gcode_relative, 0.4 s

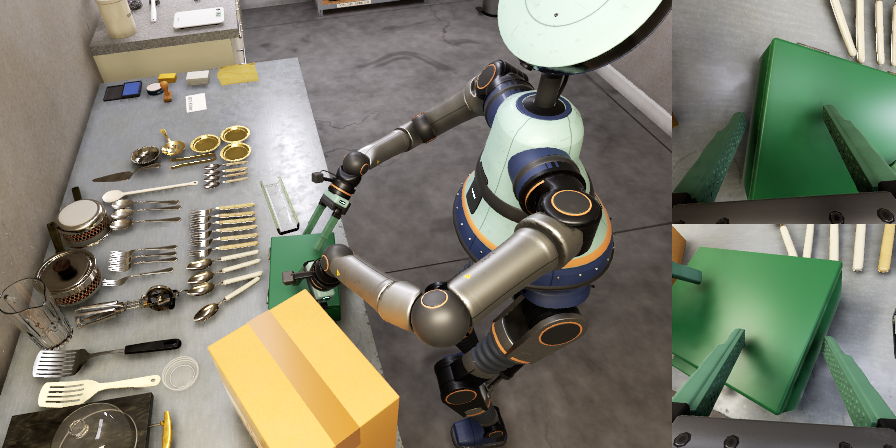R 526 -59 67, 53 53 -66, 39 -85 -36, 80. L 544 138 70, 42 -24 -87, 28 -88 38, 80. Camera 414 838 1018, 4 -71 -71, -100 0 -5

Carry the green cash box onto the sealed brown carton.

T1 G91 G1 X-0.8 Y13.8 Z-0.1
T2 G91 G1 X1.2 Y-16.5 Z-0.3
